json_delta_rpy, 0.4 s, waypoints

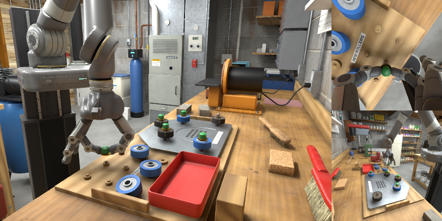R 536 16 952, 0 0 -100, -58 -82 0, 19, tips 0 -24 159, 30 96 176, 0 19 160, -30 95 176. Camera 1115 -222 1234, -76 59 -26, 61 79 1

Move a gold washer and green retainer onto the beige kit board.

{"arm": {"position": {"x": -0.1, "y": 0.4, "z": -24.5}, "grip": 0.03, "thumb": {"thumb_x": 0.0, "thumb_y": 10.7, "thumb_z": -5.4}, "index": {"index_x": 0.0, "index_y": -0.1, "index_z": 0.1}, "middle": {"middle_x": 0.0, "middle_y": -15.4, "middle_z": -8.8}}}
